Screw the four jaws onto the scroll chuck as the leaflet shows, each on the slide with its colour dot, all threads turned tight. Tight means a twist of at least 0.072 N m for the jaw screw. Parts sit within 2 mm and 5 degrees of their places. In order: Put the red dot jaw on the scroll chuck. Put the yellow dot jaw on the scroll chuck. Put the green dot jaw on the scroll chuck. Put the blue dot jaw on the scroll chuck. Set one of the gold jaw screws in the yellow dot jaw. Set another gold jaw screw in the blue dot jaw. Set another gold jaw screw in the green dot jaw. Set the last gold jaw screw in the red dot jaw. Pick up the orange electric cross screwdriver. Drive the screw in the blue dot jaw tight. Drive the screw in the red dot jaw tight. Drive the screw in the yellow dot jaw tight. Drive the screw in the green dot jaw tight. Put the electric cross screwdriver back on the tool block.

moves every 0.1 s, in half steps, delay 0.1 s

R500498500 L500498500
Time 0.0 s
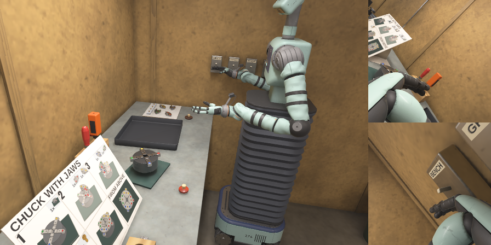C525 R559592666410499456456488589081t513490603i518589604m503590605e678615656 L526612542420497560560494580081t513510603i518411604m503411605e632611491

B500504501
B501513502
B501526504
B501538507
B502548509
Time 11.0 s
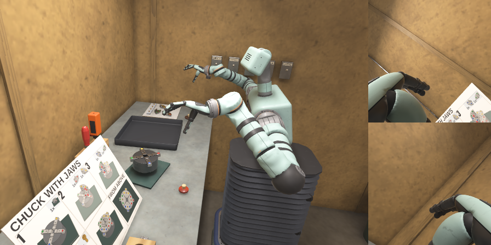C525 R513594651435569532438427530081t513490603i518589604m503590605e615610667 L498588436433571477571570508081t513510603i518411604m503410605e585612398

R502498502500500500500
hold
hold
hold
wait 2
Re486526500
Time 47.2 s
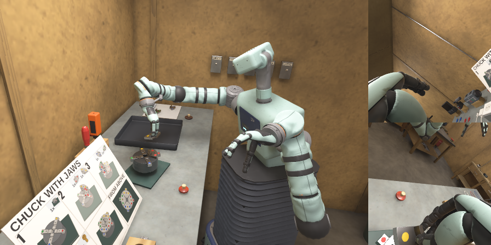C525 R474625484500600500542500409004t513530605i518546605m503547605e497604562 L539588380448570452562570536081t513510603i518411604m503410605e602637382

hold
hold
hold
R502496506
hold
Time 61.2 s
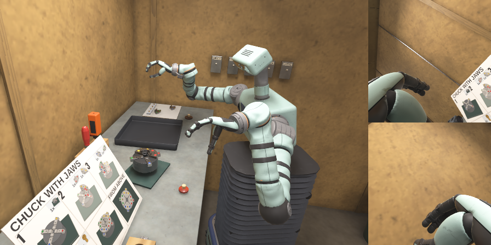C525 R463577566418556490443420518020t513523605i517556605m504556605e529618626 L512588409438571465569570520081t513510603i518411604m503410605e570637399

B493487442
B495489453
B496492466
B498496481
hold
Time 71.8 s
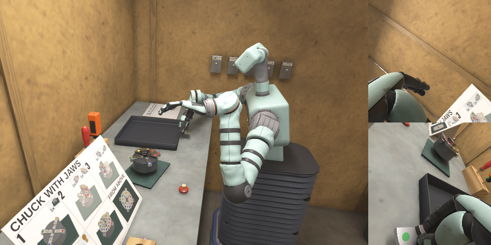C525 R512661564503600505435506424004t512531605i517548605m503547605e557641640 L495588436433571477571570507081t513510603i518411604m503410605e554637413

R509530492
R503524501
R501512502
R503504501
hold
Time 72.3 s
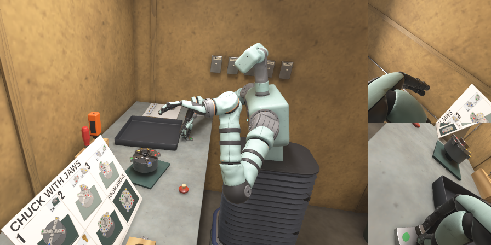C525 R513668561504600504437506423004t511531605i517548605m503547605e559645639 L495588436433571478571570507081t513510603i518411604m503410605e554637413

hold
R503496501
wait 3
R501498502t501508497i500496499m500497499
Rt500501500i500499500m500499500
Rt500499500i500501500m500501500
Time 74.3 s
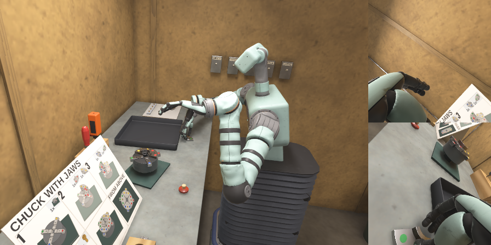C525 R513663561504600504437506422021t512523604i518556605m503556605e556640640 L495588436433571478571570507081t513510603i518411604m503410605e554637413

R495416508500512500500
R487402517500524504500e471428510
R473396533500536512500e481426516
R462400546500544519500e492428519
R461406547498552527500e500436516
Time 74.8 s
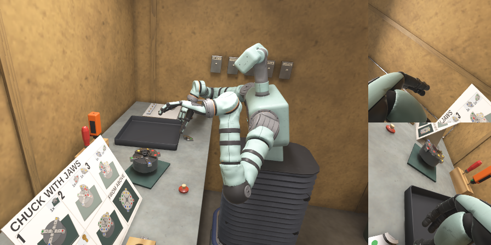C525 R508639567498600504421501439020t513523604i518556605m503556605e551621644 L495588436433571477571570507081t513510603i518411604m503410605e554637413

R464414545495556534500e503446512
R469422542492554537500e503458510
R472428538489550539500
R471430536486548543500
R472430538484544547500
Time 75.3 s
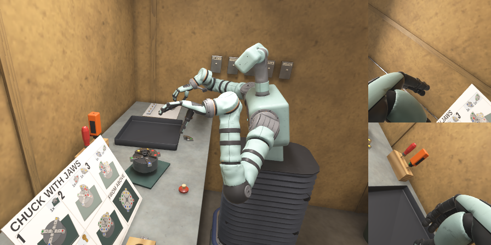C525 R497616578467594504406468486020t513523604i518556605m503556605e552609647 L495588436433571478571570507081t513510603i518411604m503410605e554637413

R471426541481538551500
R466422544481534554500
R461414547480530552500
R458410551484522547500
R458412551490510538500
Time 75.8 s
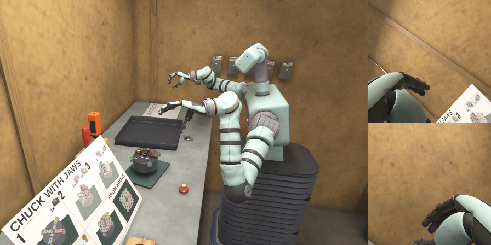C525 R485594590429570505432430524020t513523604i518556605m503556605e553609648 L495588436433571478571570507081t513510603i518411604m503410605e554637413

R463420543496504528500
R473440533501502518500
R485464521502500511500
R495484510
hold
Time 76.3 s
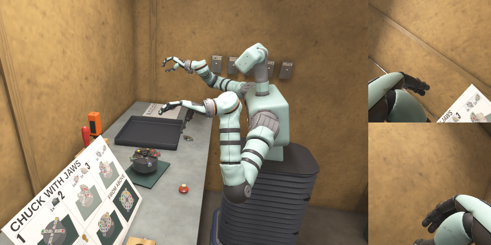C525 R476577599417556505447420528020t513523604i518556605m503556605e555606650 L495588436433571478571570507081t513510603i518411604m503410605e554637413

hold
L506504517t500499500i500501500m500502500
L509510534501500497500t500493501i500507501m500507500
L507510535t500489501i500512501m500512500
R503496501 L509508523502498496500t500486501i500514501m500512500e519472477
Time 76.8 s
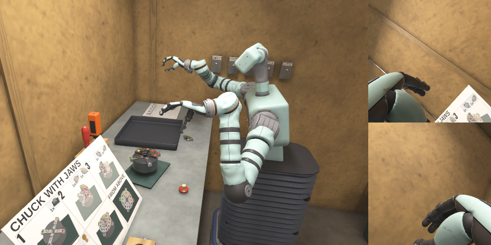C525 R476577599417556505448420528020t513523604i518556605m503556605e555606650 L496590440434571477572569508079t513507604i518415605m503415605e554635412

Re501494502 L510504513503496498500t500487500i500512500m500512500e585412432
L510504517501498497500t500488500i500511500m500512500e627350419
L511504526501502497500t500488500i500511500m500512500e610338450
L505506536501506497500t500487500i500512500m500512500e575358485
L501506532t500489500i500512500m500512500e544396499
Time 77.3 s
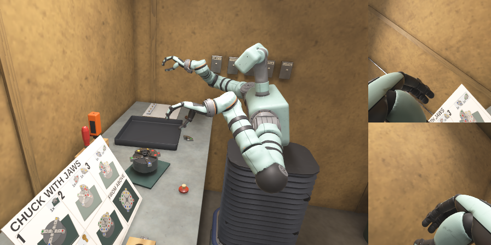C525 R477576599417555505448419528020t513523604i518556605m503556605e555605650 L498592446436573477573567510042t513488605i518434606m504433605e580601398

L496504521501504497500t500491500i500506500m500505500e515446505
L500498507t500497500i500504500m500505500e505476504
Lm500501500
Lt501492498i500508498m500505499
Lt500498500i500501500m500502500
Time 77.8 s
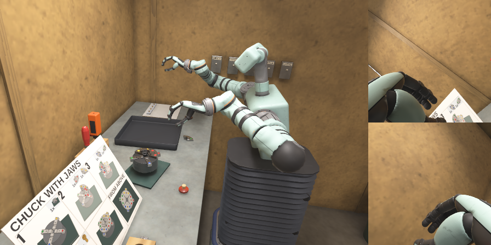C525 R476577599417556505448420528020t513523604i518556605m503556605e555605650 L497594450436574479575566508023t513479605i518444606m504442605e582594399

Lt500491498i500506498m500503499
L497498502t499502501i500497501m500500501
L480498505
L461496509m500499500
L439496515
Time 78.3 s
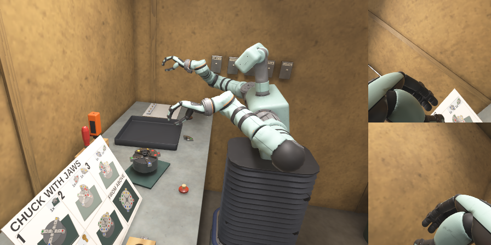C525 R476577599417556505448420528020t513523604i518556605m503556605e555605650 L494594450437574479575566508018t513475605i518445605m504445606e579590400

L427496518
L438496516
L458496511
L481496507
hold
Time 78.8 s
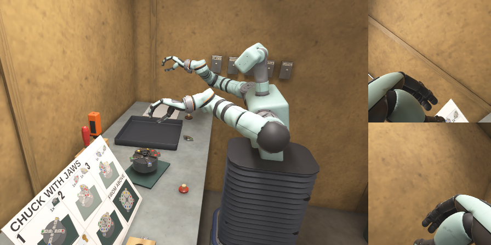C525 R476577599417556505448420528020t513523604i518556605m503556605e555605650 L478594454437575479575566508020t512477605i518445606m504444605e570581406

hold
hold
hold
hold
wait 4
Le493502500
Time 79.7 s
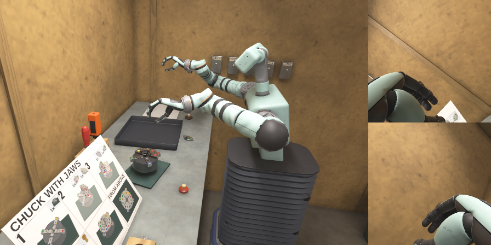C525 R476577599417556505448420528020t513523604i518556605m503556605e555605650 L478594454436574479575566508020t512477605i518445606m504444605e569581406

hold
Le488506496
Le486514497
L503494501e480530493
L503496501e467558492
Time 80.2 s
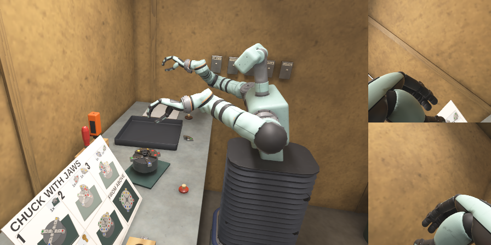C525 R476577599417556505448420528020t513523604i518556605m503556605e555605650 L478594454436574479574566509020t512477605i518445606m504444605e567586404

Le456582496
Re499500498 Le446600504
Le440610517
Le440608529
Le438606544
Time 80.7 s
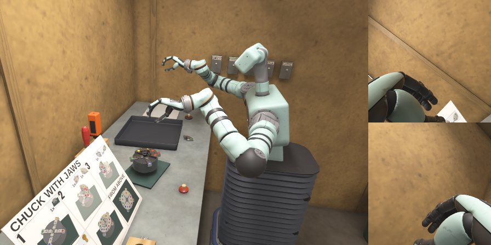C525 R476577599417556505448420528020t513523604i518556605m503556605e555605650 L478594454437575479575566508020t512477605i518445606m504444605e553613407

Le439598558
Le457566545
hold
hold
hold
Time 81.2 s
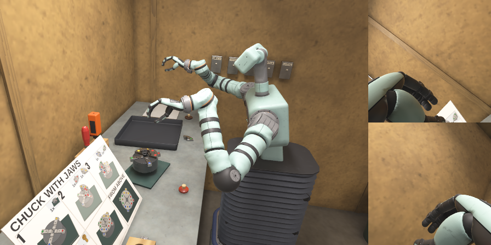C525 R476577599417556505448420528020t513523604i518556605m503556605e555605650 L478594454437574479575566508020t512477605i518445606m504444605e544627415

hold
L500508519495504499500
L495522538491510496500
L491536563485518495500
L489548583477528493500
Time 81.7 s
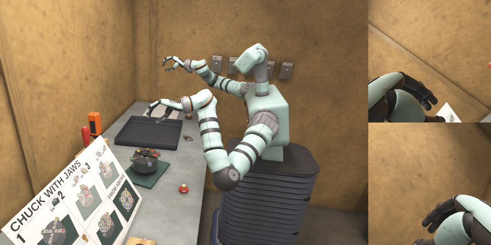C525 R476577599417556506448420528020t513523604i518556605m503556605e555606650 L476598460437574478576565501020t512477605i518445606m504444605e542628417

L490554597471538487500
L492556600468546482500
L497550593464550479500
L502544585465554477500
L508538579466556474500e473492528
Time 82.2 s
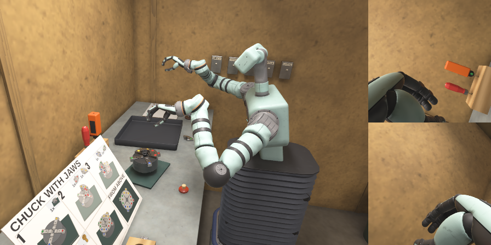C525 R476577599417556506448420528020t513523604i518556605m503556605e555605650 L474613485441578479576545453020t512477605i518445606m504444605e534627423

L513532572467556476500e470492532
L517528567470556474500e470488532
L518526564472556473500e468486536
L520524565473558474500e466486541
L525524564476558472500e465490547
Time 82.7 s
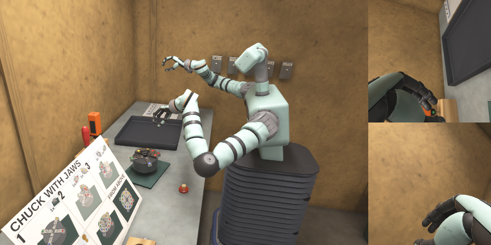C525 R476577599417556505448420528020t513523604i518556605m503556605e555605650 L477623505451586483545508411020t512477605i518445606m504444605e526623433

L529520564479558473500e465490554
L532518565481560472500e465490558
L536520567484560470500e466492564
L543520572489560469500e471496571
L554520578491558470500e473502579
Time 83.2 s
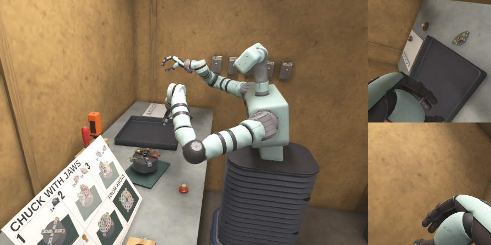C525 R476577599417556506448420528020t513523604i518556605m503556605e555605650 L486630524468594490488485402020t512477605i518445606m504444605e516620449

L561522587494556471500
L567524593500552472500
L570524593502544476500
L568532590504528479500
L563544581504514484500e513546576
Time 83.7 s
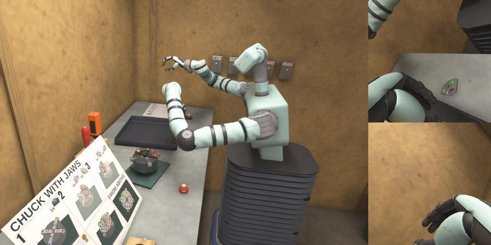C525 R476577600417556506448420528020t513523604i518556605m503556605e555605650 L504638550491600497441492420020t512477605i518445606m504444605e512623474

L548562560504506488500
L532574537504500491500
L515566517504498495500
L507548503
L503524498
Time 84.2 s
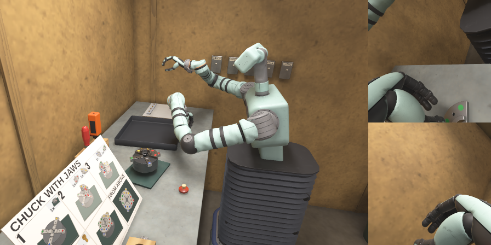C525 R476577600417556505448420528020t513523604i518556605m503556605e555605650 L513656563500600500437500423020t512477605i518445606m504444605e517637481

hold
hold
hold
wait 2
L500498496
hold
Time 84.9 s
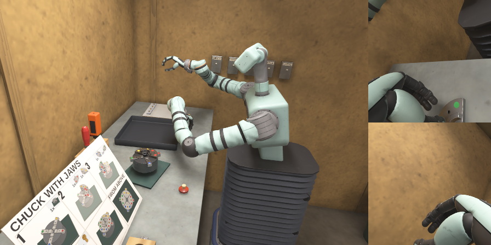C525 R476577600417556505448420528020t513523604i518556605m503556605e555605650 L513658562500600500437500422020t512477605i518445606m504444605e518638481

L501496495
hold
hold
hold
L502510499
L503524501500502500500
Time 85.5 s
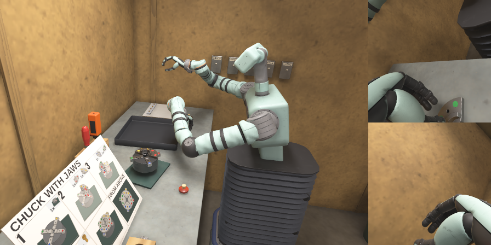C525 R476577600417556505448420528020t513523604i518556605m503556605e555605650 L513658562500600500437500422020t512477605i518445606m504444605e518638481

L503534498
L503536498
L502530499
L502518499500500500500
L502508496
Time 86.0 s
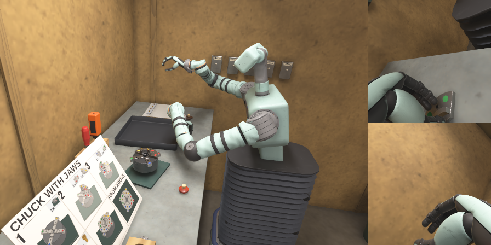C525 R476577600417556505448420528020t513523604i518556605m503556605e555605650 L513667562500600500436500423020t512477605i518445606m504444605e521643481

hold
hold
Lt500496500i500504500m500502501
Lt500493500i500506500m500504501
Lm500505500
Lt500494500i500507500m500506500
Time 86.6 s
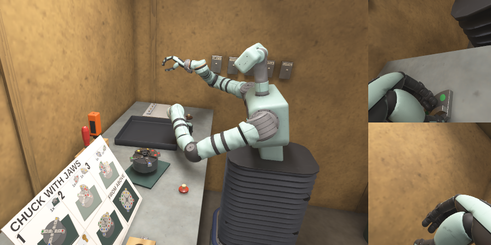C525 R476577600417556505448420528020t513523604i518556605m503556605e555605650 L513668562500600500436500423013t512473605i518448606m504447606e521644481

Lt500499500i500507500m500506500
Li500507499m500505499
Li500501499m500506499
Lm500506500
Lt500497499i500500499m500503500
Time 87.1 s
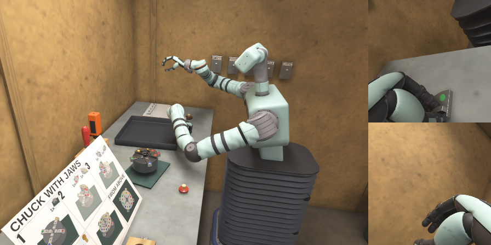C525 R476577600417556505448420528020t513523604i518556605m503556605e555605650 L513668562500600500436500423005t512472605i518454605m504454605e521644481

Lt501492498i500505499m500500499
Lt501487496i500509498m500500498
Lt502485495i499509497m500502498
L502496499m500504498
L502486499
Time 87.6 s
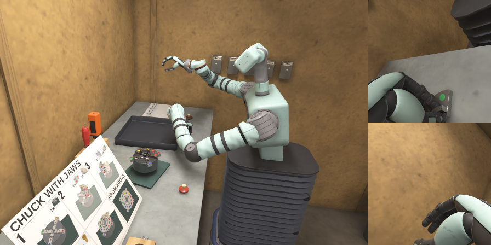C525 R476577600417556505448420528020t513523604i518556605m503556605e555605650 L513668562500600500436500423003t512470605i518455605m503454605e521644481

L502472499
L502452499t501487496i500509497e490478506
L500436496500496500500e485470502
L489420486500484500500
L474412472500470500500
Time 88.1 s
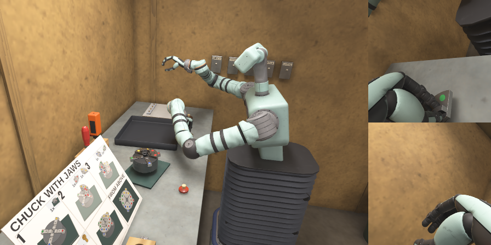C525 R476577600417556505448420528020t513523604i518556605m503556605e555605650 L513657562500600500439500421002t512469605i518455606m503454605e517636480

L450428448500454500500
L433450428500442500500
L431462427502436499500e501486425
L437466433500434500500e505488434
L443470441500432500500
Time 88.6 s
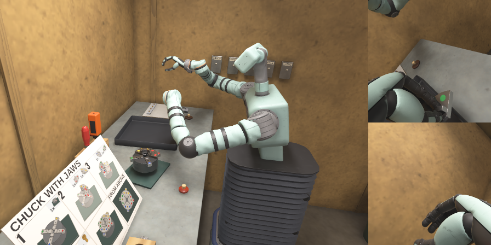C525 R476577599417556505448420528020t513523604i518556605m503556605e555605650 L497641546500600500485500401002t512469605i519455606m503454605e515628460

L446472446500432500500
L447470443500432500500
L445470440500434500500
L438468435498434501500
L430464430498434501500t502488496i498510496e506468471
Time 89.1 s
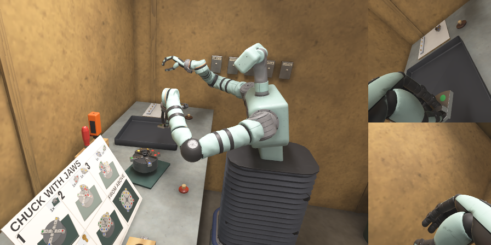C525 R476577600417556505448420528020t513523604i518556605m503556605e555605650 L481634529501600500549500413002t512469605i519455606m503454605e517619446

L428462427500444500500
L432464429500456500500
L447472443498470501500
L466480462499482503500
L484488481
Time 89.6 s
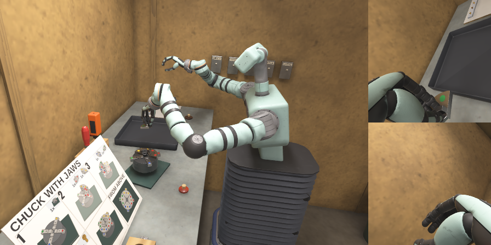C525 R476577599417556505448420528020t513523604i518556605m503556605e555605650 L463626511501600500581499441002t512469605i517455606m503454605e518612441

L497494495498498501500
L503496501
hold
hold
hold
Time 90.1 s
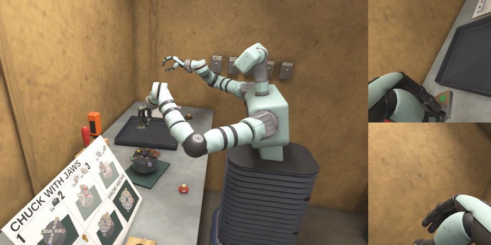C525 R476577599417556505448420528020t513523604i518556605m503556605e555605650 L461625510500600500582500443002t512469605i517455606m503454605e518612441

L504496502
hold
hold
hold
B500504500
B499517500
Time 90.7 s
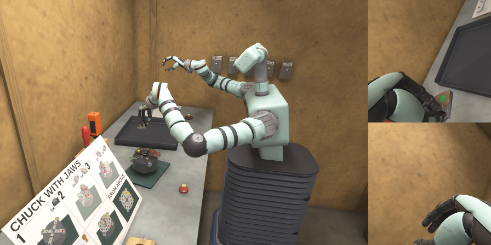C525 R476577599417556505448420528020t513523604i518556605m503556605e555605650 L462625510500600500582499443002t512469605i517455606m503454605e518612441

B499530500
B499535501
B499531501
B499517500
hold
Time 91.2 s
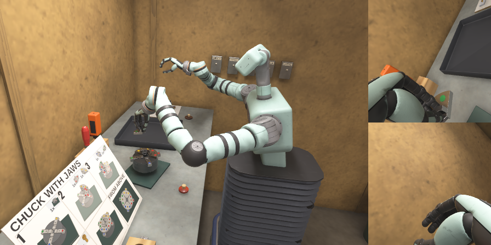C525 R474577581417556506447419527020t513523604i518556605m503556605e553605635 L460626492500600501582500443002t512469605i517455606m503454605e517612426

hold
hold
hold
Lt501489496i500511495
hold
